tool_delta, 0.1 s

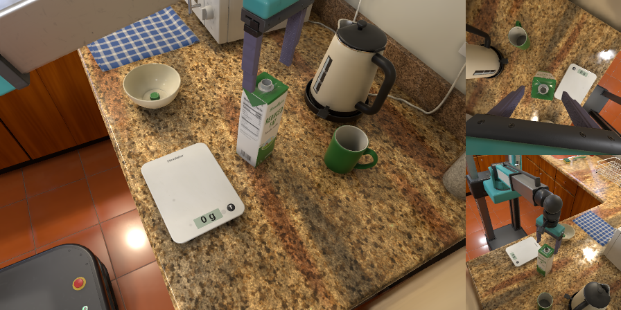R 87 398 488, 0 100 0, -69 0 -72, 98. Camera 660, 4 81 59, 100 -5 0

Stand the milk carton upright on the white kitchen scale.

R500500537500500500497
